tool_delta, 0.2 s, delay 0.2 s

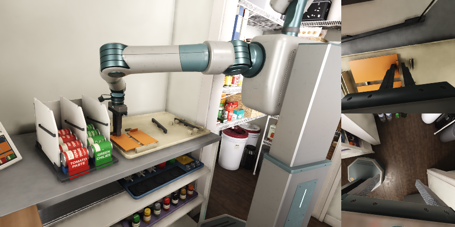R 835 325 1229, 0 100 0, 92 0 39, 128. L -254 436 978, 0 100 0, -67 0 74, 25. Base. Camera 467, 3 29 96, 100 -10 0

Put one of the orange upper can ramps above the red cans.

R500500500500500500500 L500500501500500500475 B500500500
